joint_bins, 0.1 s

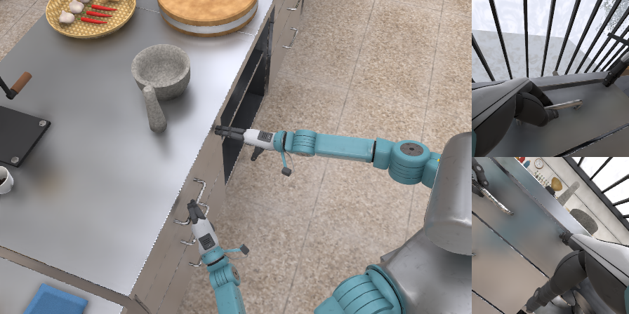R joints 100 -21 -85 28 50 -10 23, 767 239 36, 39 41 -83, 57 59 56, 96, tips 15 -12 123, 27 143 97, 7 151 105. L joints 13 53 -8 99 73 44 -13, 638 442 52, 98 -3 -20, -21 -20 -96, 0, tips 16 -44 123, 17 -57 124, 6 -45 122. Torso joints 6. Camera 125 532 1126, 48 -21 -85, -42 -91 -1

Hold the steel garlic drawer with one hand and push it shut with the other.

128 127 128 126 132 128 124 255 128 128 128 128 128 128 126 128 128 130 128 127 126 127 128 129 1 128 128 128 128 128 128 128 128 128 128
